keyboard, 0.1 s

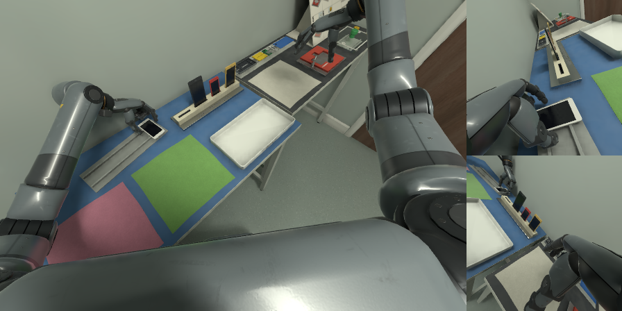R 283 348 615, -2 100 1, -90 -2 44, 96, tips 17 -13 122, 29 106 123, 6 107 125, -18 107 121. L -329 509 436, 17 98 -11, -47 -2 -89, 38, tips 16 -9 124, 27 -84 125, 6 -43 74, -13 -40 67. Base. Camera 542, 0 86 50, 100 0 0

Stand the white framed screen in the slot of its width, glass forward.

L> r1
